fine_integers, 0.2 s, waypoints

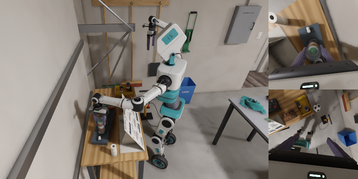R 329 -188 541, 0 0 -100, 0 -100 0, 128. L 423 612 140, 1 0 -100, 97 24 1, 59. Base. Camera -220 1298 1105, 36 -74 -57, -89 -45 1
32869,-18812,54082,-31413,24,3,12800,42320,61150,13997,19281,24731,43,5871,0,0,0

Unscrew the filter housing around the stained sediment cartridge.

32867,-18851,54078,-31408,31,-8,12800,42393,61077,13912,9023,30046,70,6871,0,-2,1
